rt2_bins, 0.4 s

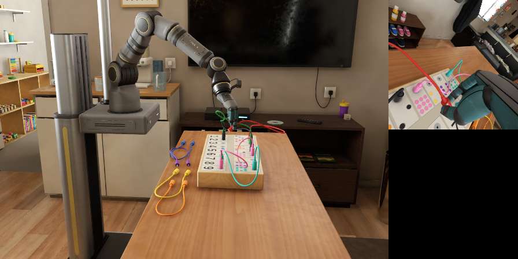R 518 -284 154, 9 3 -100, 31 -95 0, 2, tips 14 29 104, 14 49 105, 6 38 52. Base. Camera 507 -1483 465, -10 96 -26, 100 10 0

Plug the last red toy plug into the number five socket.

0 131 134 130 144 76 128 255 128 128 128 128 128 128 128 128 128 128 128 128
